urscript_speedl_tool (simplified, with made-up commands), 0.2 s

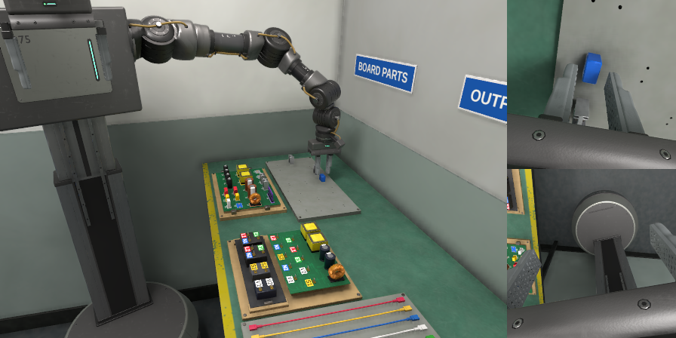R -309 78 556, 0 100 0, -87 0 -50, 110. L 242 519 1099, 0 100 0, -98 0 -19, 29. Base. Camera 564, -1 42 91, 100 3 0

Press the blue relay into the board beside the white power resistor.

right: speedl(in_tool([0.000, 0.000, 0.000, 0.00, 0.00, 0.00]), a=5)
right: rq_move(0)
left: speedl(in_tool([0.000, 0.004, 0.056, 0.00, 0.00, 0.00]), a=5)
left: rq_move(188)
set_base([0.000, 0.000, 0.00])
